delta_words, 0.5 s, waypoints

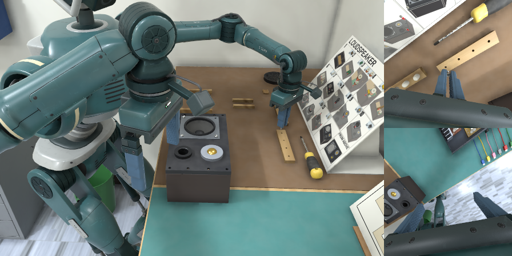R -56 347 415, 0 100 0, -38 0 -93, 110. L 294 599 895, 1 100 -1, -75 0 -67, 8. Base. Camera 656, 0 57 82, 100 0 0

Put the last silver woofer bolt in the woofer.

R right 0 tipaway 0 L left 82 up 50 near 24 ccw 37 tipleft 1 close 8 B500500500
